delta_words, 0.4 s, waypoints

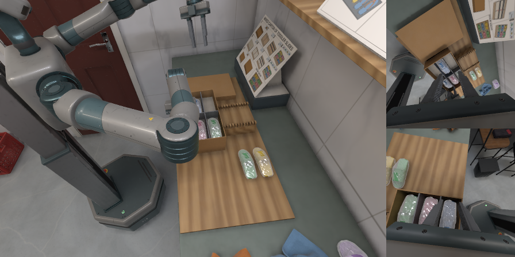R -92 676 538, 4 93 -37, -99 0 -10, 49. L -5 442 905, 10 92 -38, 94 -21 -27, 48. Base. Camera 1631, -6 76 64, 100 8 0

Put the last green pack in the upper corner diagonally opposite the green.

R right 12 up 20 near 9 tipaway 8 tipleft 1 L right 0 B501500500
